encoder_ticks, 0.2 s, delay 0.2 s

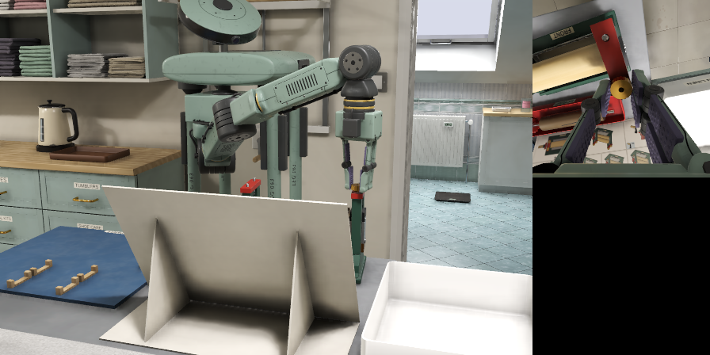R joints -26 113 -81 48 -78 111 -90, 605 497 1074, 0 0 -100, 20 98 0, 25. Torso joints 617. Base. Camera 1814 731 1358, -92 -33 -22, -34 94 -1
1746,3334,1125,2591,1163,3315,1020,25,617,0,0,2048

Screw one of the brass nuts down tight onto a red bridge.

1751,3347,1096,2595,1191,3301,1613,22,617,0,0,2048
